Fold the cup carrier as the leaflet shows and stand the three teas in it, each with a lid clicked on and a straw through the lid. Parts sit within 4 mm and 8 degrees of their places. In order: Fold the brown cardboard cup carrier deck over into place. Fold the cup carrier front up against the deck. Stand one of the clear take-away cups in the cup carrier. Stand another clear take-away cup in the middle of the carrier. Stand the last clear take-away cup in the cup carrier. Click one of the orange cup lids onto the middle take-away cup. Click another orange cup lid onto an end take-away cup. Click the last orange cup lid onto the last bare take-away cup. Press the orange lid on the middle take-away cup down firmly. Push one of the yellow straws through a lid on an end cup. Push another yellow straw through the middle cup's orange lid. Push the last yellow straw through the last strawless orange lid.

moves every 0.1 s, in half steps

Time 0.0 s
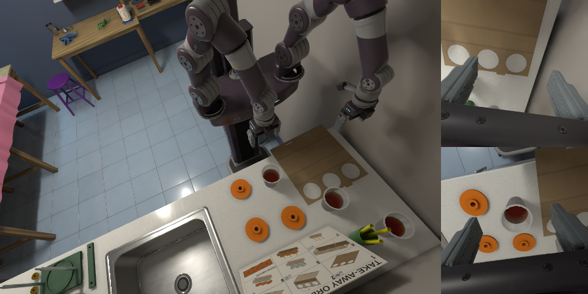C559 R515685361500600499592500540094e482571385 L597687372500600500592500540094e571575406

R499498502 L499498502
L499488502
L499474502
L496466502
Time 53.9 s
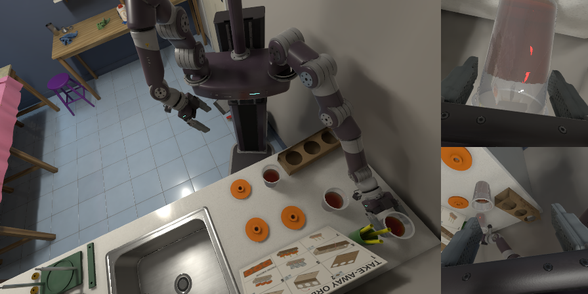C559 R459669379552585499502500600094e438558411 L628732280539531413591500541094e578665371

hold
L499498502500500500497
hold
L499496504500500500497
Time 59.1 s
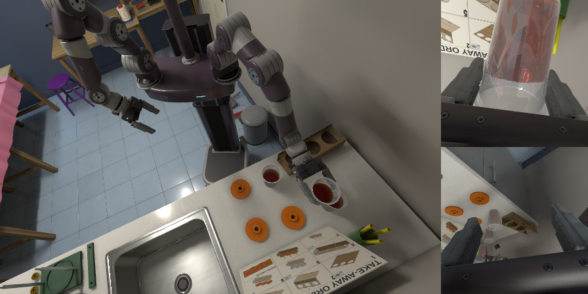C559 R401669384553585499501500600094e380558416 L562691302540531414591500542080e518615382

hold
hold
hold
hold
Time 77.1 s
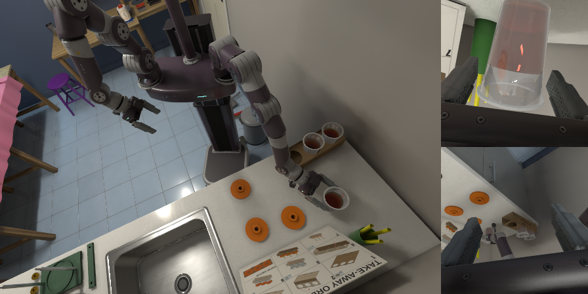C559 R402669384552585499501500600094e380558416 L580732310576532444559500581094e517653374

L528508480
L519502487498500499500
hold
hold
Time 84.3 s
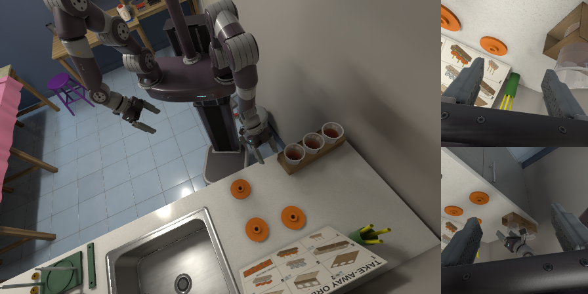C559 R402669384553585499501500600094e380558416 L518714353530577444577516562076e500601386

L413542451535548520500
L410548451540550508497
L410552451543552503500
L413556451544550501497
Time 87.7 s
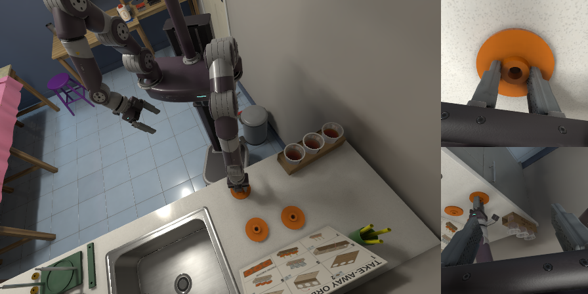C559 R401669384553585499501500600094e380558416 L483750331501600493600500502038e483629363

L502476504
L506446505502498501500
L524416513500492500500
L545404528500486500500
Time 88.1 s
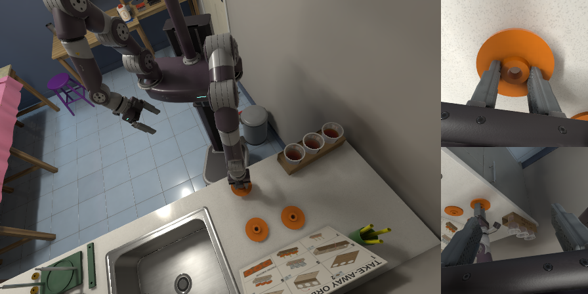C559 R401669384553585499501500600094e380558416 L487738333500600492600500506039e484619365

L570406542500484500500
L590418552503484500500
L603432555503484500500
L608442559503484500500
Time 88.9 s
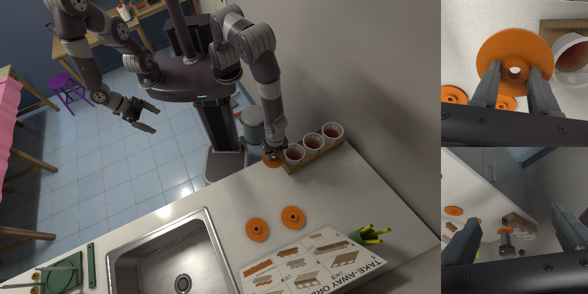C559 R401669384553585499501500600094e380558416 L528714356501600492596501528038e511594384

L617478564501482498500
L616486561501484498500
L602496554503486497500
L578504541503488497500
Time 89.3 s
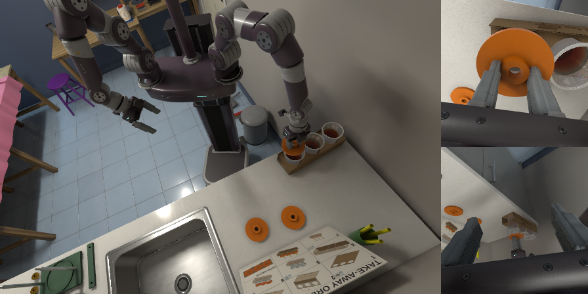C559 R402668384553585499501500600094e380558416 L550712368501600493592501539038e524593394

L543504524
L515500510
hold
hold
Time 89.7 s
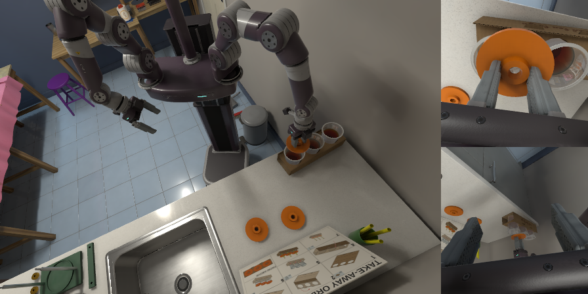C559 R402669384552585499501500600094e380558416 L554713370503600494591500540038e527595395

hold
hold
L525502508
L549506516
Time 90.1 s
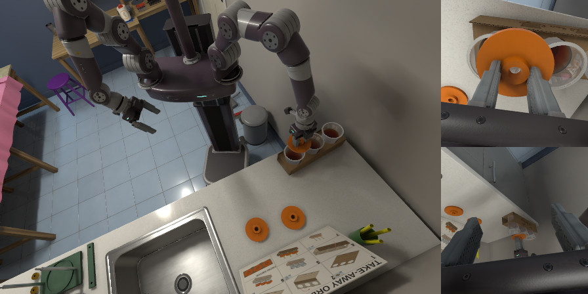C559 R401669384553585499501500600094e380558416 L557713371502600494592500540038e528595396

L564508521
L565510522498498499500
L561510521
L551512518
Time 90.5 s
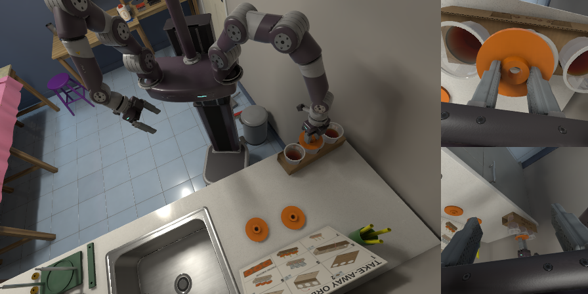C559 R402669384552585499501500600094e380558416 L570716375502600493591501541038e536600399

L532518512
L513524506
L500524503
L499520502
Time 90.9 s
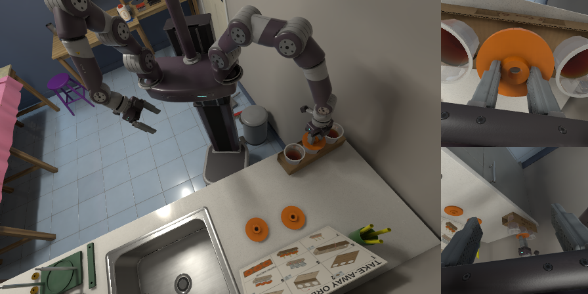C559 R402669384552585499501500600094e380558416 L573721376503600494591500541038e539605400

hold
L499502502
hold
hold
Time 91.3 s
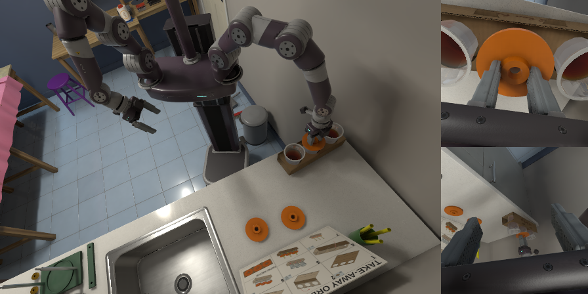C559 R402669384552585499501500600094e380558416 L574722376503600494591500541038e540606399

L497508503
L497516503
L496518502
L496514502
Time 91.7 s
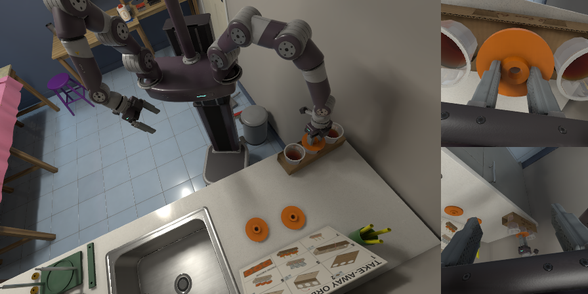C559 R401669384553585499501500600094e380558415 L574722376504600493591499541038e540607399

L497506500
L497498500
L497490500
L496484502
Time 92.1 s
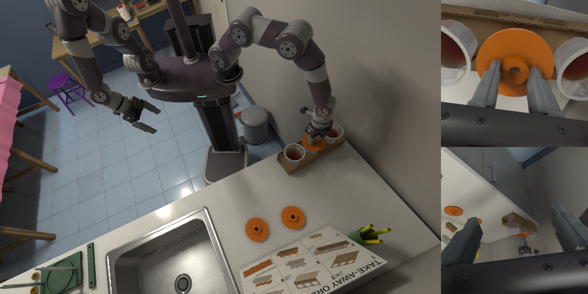C559 R402669384552585499501500600094e380559416 L574722376503600494591500541038e539606399

L497478503
L497478503
L497486503
hold
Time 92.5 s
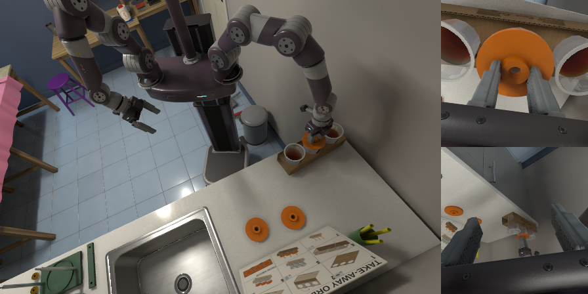C559 R401669384552585499501500600094e380558416 L573719376503600494591500541038e539604400

L499496502
hold
L499494502
hold
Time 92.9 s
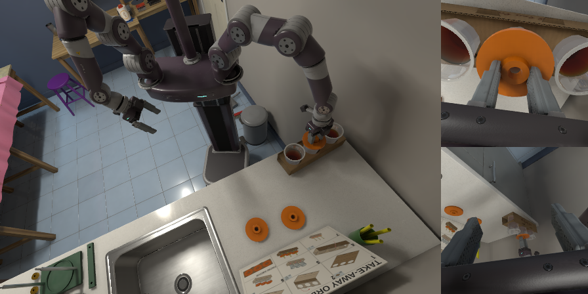C559 R402669384552585499501500600094e380558416 L574719376503600494591500541038e539604400

hold
hold
L499504502
L499510502
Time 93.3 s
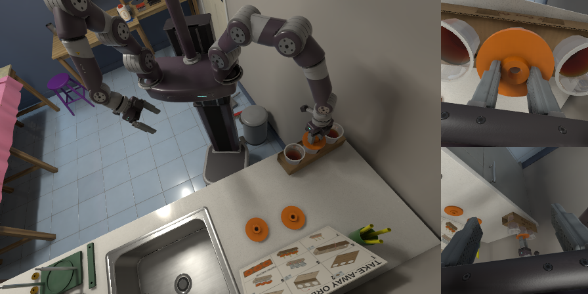C559 R402669384552585499501500600094e380558416 L574720376503600494591500541038e539604400

L497514503
L497512503
L497506503
L496500502500500500518
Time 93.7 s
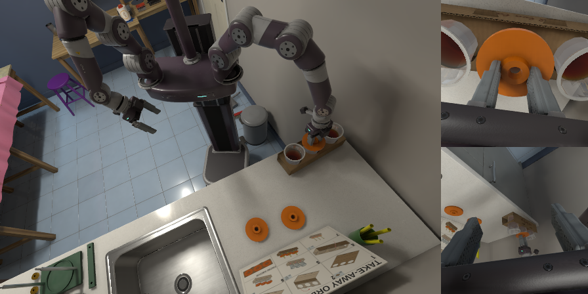C559 R402669384552585499501500600094e380558416 L574722376503600494591500541038e540606399

L496500502
hold
hold
hold
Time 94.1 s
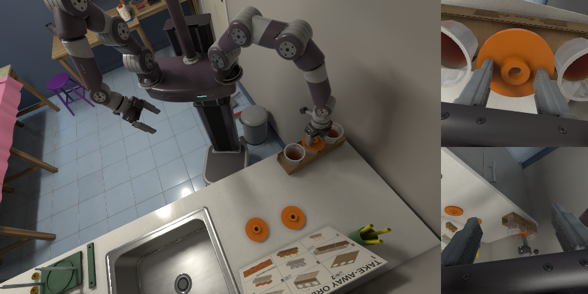C559 R402669384552585499501500600094e380558416 L573722376503600494591500541056e540607399

hold
L499480502
L499460502
L499446502
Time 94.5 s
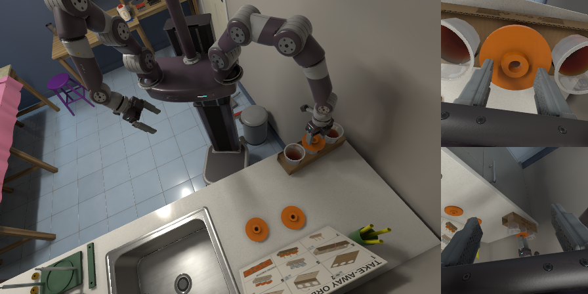C559 R402669384552585499501500600094e380558416 L574718376503600494591500541056e539603400

L497446503
L497446503
L499454502
L499472502
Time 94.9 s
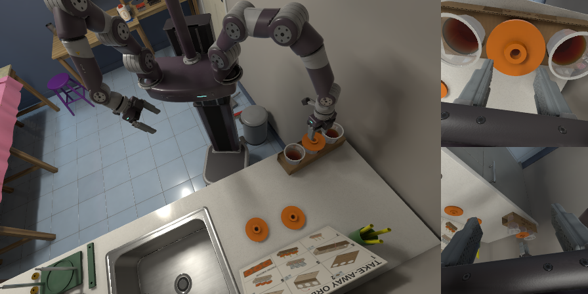C559 R402669384552585499501500600094e380558416 L573707376503600493591500541056e536596402

hold
L499498502
hold
B500501500
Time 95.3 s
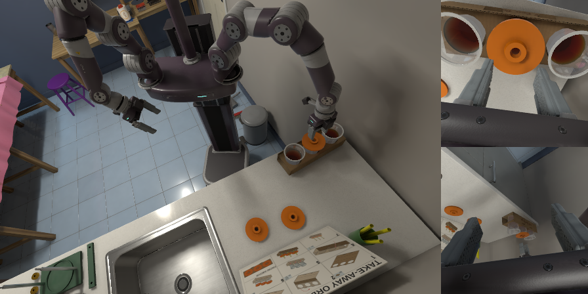C559 R402669384552585499501500600094e380558416 L574707376503600494591500541056e535595402

B504508499
B510521499
B516536498
R512500492 B520546497
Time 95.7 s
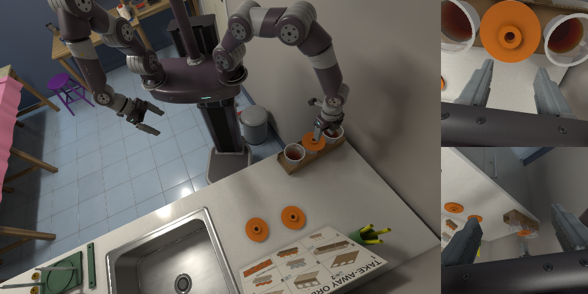C559 R409669380553585499502501600094e387558412 L581706371504600493591499541056e543595397

B523551497
B522549498
B518542498
B513529498
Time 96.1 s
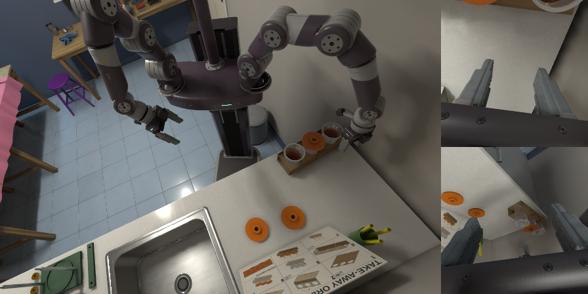C559 R431669367552586499502500600094e406558401 L602708357502600494592500540056e561595386

B506514499
hold
hold
hold
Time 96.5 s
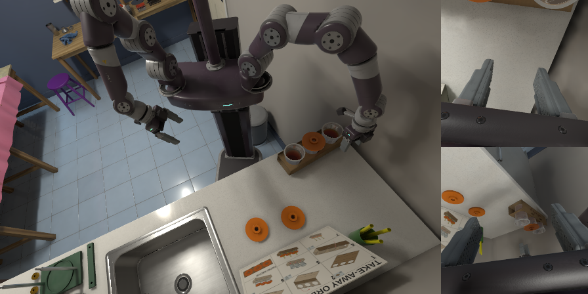C559 R429669368553585498502501600094e409558399 L601706358503600493592500540056e564594384

hold
hold
hold
hold
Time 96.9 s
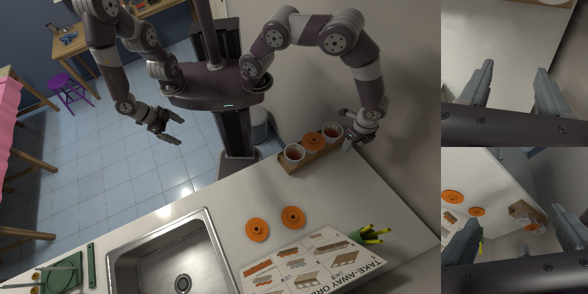C559 R431669367552585499502500600094e409558399 L603708357503600494592500540056e565595384

hold
L469502487498504499504
L442510466498508499500
L420516446497510500500
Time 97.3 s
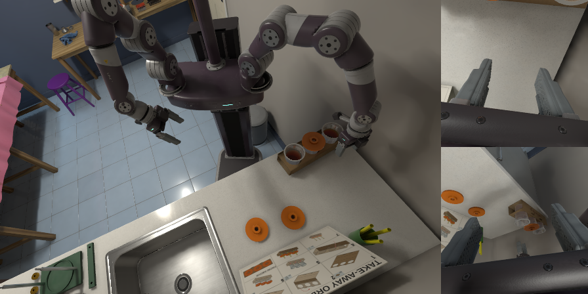C559 R430669368552585498502500600094e409558399 L595709352503600493593500537060e562595381

L406518437497512500500
L398522435497514500500
L398520435497514500500
L399520436496514502500
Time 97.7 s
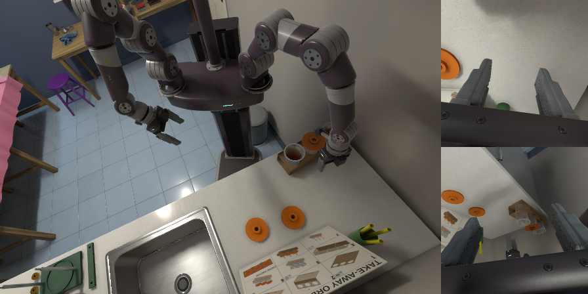C559 R430669367552585499502500600094e409558399 L575714338503600492596500528060e552596371

L398522435494514500500
L399522436494514500500
L399522436496514502500
L399524433496514502500
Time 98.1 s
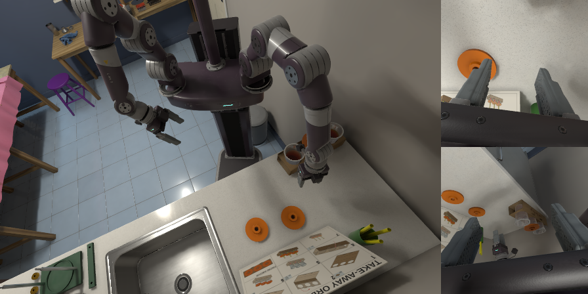C559 R430669367552585499502500600094e409558399 L554719323502599489598500518060e540600361

L399524433494514500500
L399524433494514500500
L399526436496514502500
L398528435497514500500
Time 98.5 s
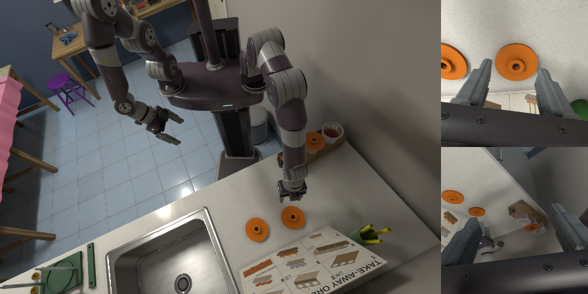C559 R430669367552585498502500600094e409558399 L533725309501599487600500508060e527607352

L400528435494514500500
L402532433494514500500
L402534436496514502500
L402538436496514502500
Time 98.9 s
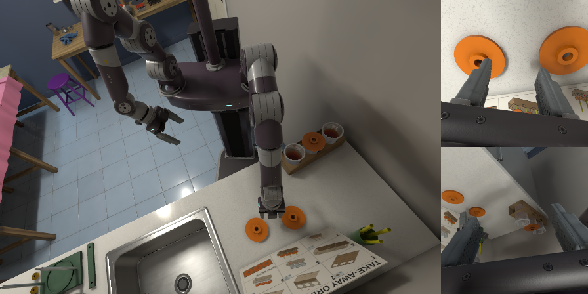C559 R430669367552585498502500600094e409558400 L513732295500599485600500498060e514617345

L408542439494514500500
L426544451494512500500
L447542467496510502500
L473526482
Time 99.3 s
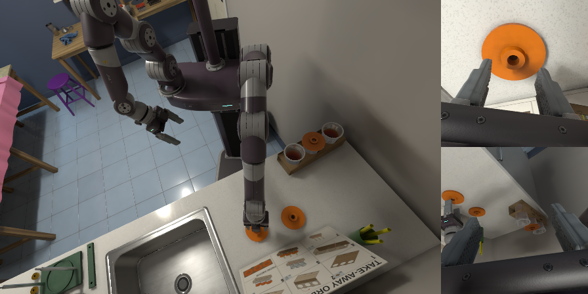C559 R430669367552585498502500600094e409558400 L499741285499599483600500491060e505631342

hold
L500498500
hold
hold
hold
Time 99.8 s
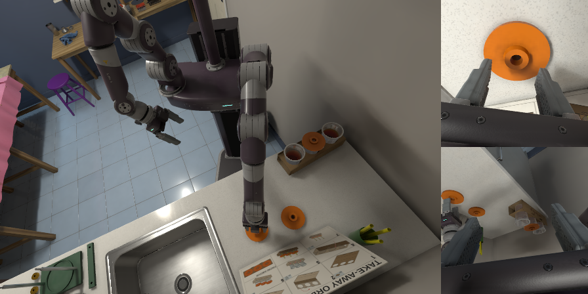C559 R430669368552585499502500600094e409558400 L499742285498598482600500490060e504633341

L502498501
L503498503
L503498503
hold
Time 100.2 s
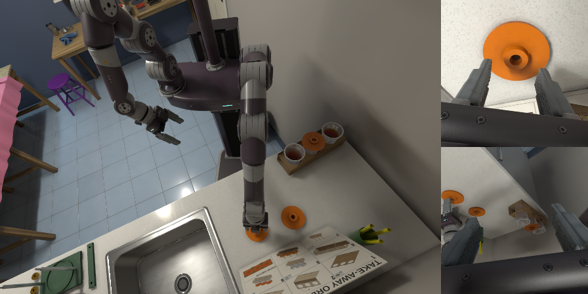C559 R430669367553585499502500600094e409558400 L499742285498598482600500490060e505633341

hold
L501514498
L501528496
L501528496
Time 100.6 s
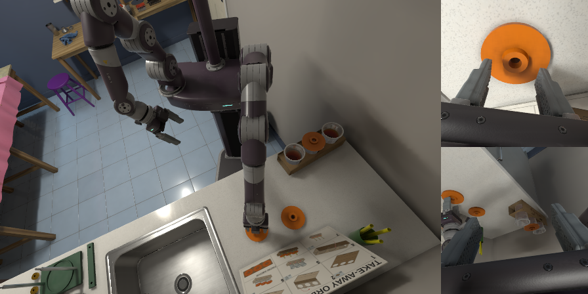C559 R430669368553585498502500600094e409558400 L499745284498599483600500490060e505637341

L500522497
L502520501
L500518503
L500510503
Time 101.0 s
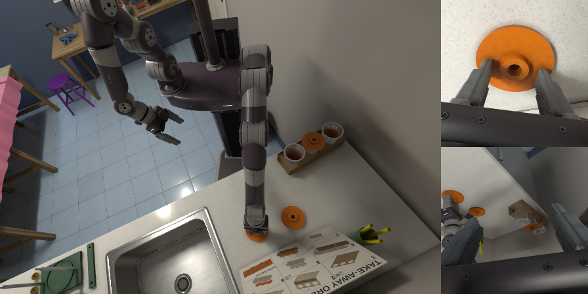C559 R430669368552585499502500600094e409558400 L500750284498598483600500490060e505642341

hold
L500502503500500500460
L500502503500500500460
L500504503500500500460
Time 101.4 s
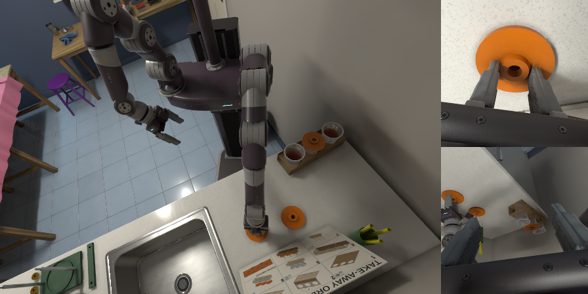C559 R430669368553585499502500600094e409558399 L499750283499598482600500490038e505642341

L500504503500500500490
L500504503500500500490
L500504503500500500490
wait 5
L502478507
L504450514
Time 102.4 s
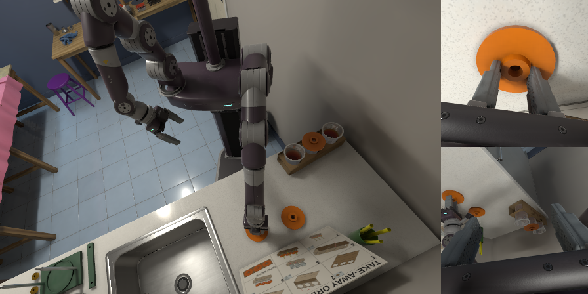C559 R430669367553585499502500600094e409558399 L500749284499598482600500490038e505641341

L513426537500496500500
L521420571502492501500
L529424594502490501500
R502498504 L536430608504488501500
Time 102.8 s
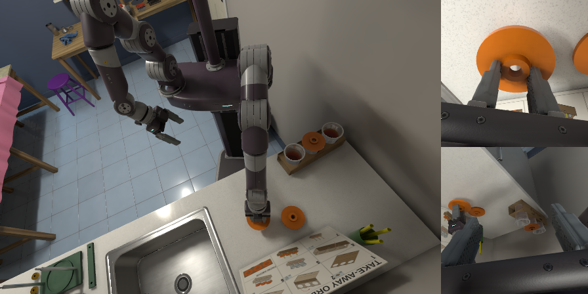C559 R430669368553585499502500600094e409558400 L503733296499598481600500495038e507619345

L539440613504486501500
L539446613504484501500
L541452615503484500500
L542454616503482500500e525436556
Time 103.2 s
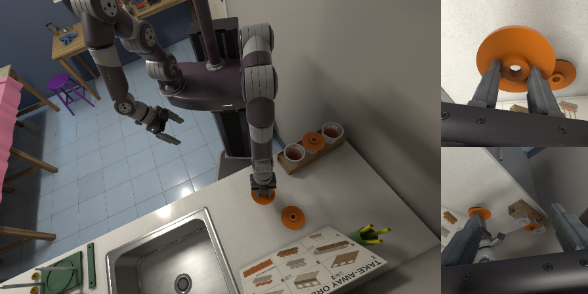C559 R430669367553585499502500600094e409558399 L511722319500598482600501506038e511601355

Re499500502 L547458617502480501500e530440547
Re502500501 L549460617502476501500e534444540
L555466617503472500500
L558474614503468500500
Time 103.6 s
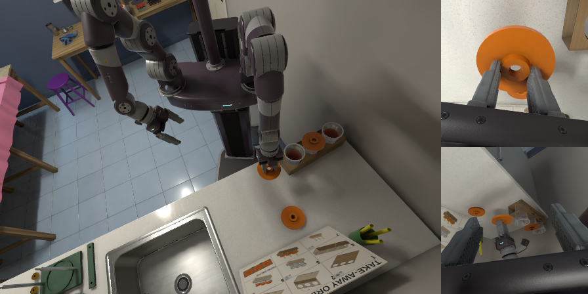C559 R430669368553585499502500600094e409559399 L520714343502598482597502522038e518589365

L556486594503468497500
L552496571502472494500
L533500539502482494500
L512500516
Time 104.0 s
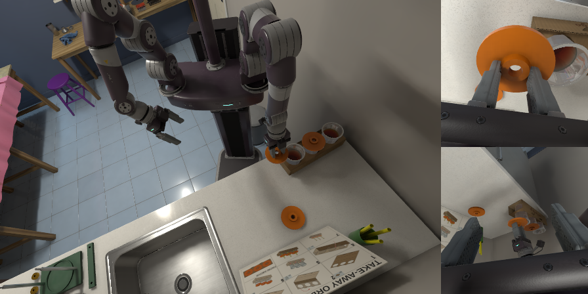C559 R431669368553585499502500600094e409559399 L530712358506599484592500540038e525587371

hold
hold
L526502507
L552508510
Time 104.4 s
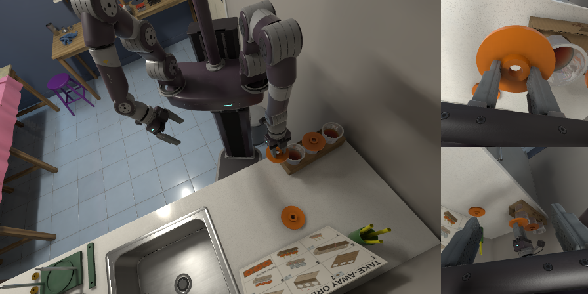C559 R430669367553585499502500600094e409559399 L531713359507599485591500540038e526587371

L565510514499500502500
L566510515
L563510513
L555514510
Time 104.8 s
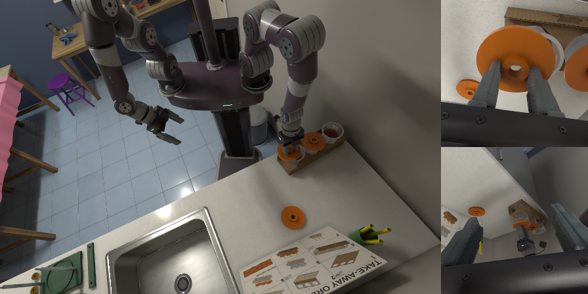C559 R431669368553585499502500600094e409559399 L545715361506599484592501540038e539589374

L536518507
L515522505
L503524503
L499520502
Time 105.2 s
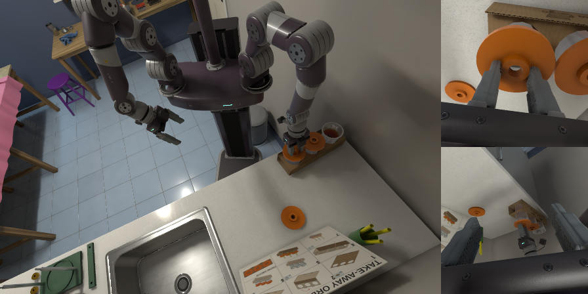C559 R431669368552585498502500600094e409559399 L550720362507599484592500540038e544594374

L499512502
L499506502
hold
hold
